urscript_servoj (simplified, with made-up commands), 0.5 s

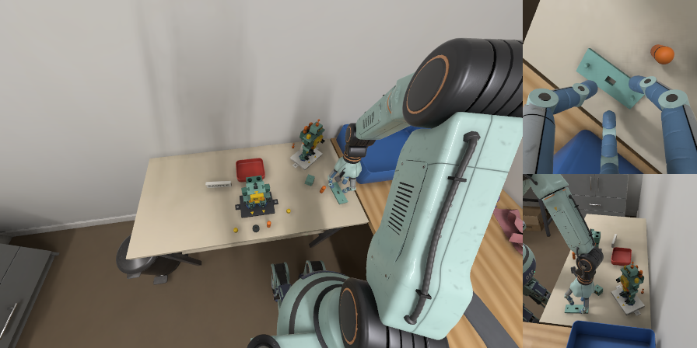R joints 17 32 109 -7 42 -26, 369 -154 50, -23 -6 -97, 94 25 -24, 46, tips 0 -25 147, 28 17 151, -31 17 152. Torso joints 251. Base. Camera 43 206 704, 53 -3 -85, -6 -100 0
servoj([0.2950, 0.5568, 1.9074, -0.1203, 0.7356, -0.4546])
rq_move(173)
set_thumb([0.000, -0.025, 0.147])
set_index([0.028, 0.017, 0.151])
set_middle([-0.031, 0.017, 0.152])
set_torso([0.251])
set_base([0.000, 0.000, 0.0000])

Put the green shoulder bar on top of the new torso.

servoj([0.3042, 0.3609, 1.8828, -0.0994, 0.9527, -0.4948])
rq_move(157)
set_thumb([0.000, -0.025, 0.146])
set_index([0.034, 0.020, 0.150])
set_middle([-0.036, 0.021, 0.150])
